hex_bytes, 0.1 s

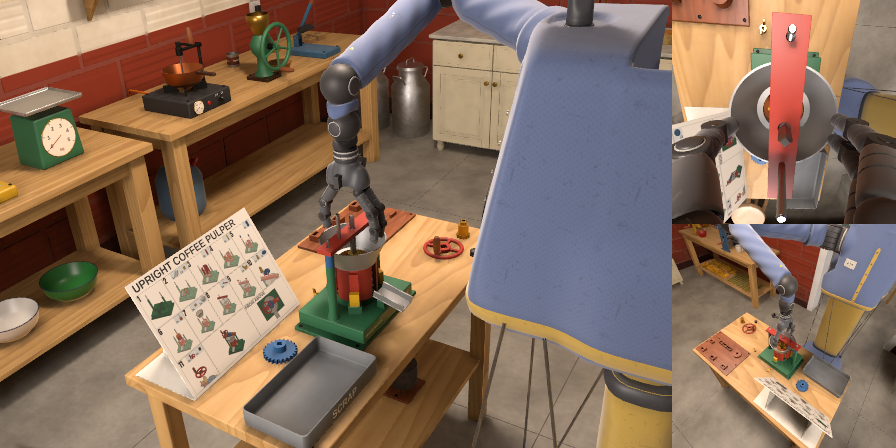R -14 808 1502, 1 100 0, 84 -1 -55, 122, tips 0 -72 179, 15 72 179, -15 73 180. Base. Camera 1057, -3 47 88, 100 6 0

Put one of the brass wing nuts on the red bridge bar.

8008008008008008000008007F17FD8008237F98008237F9800800800
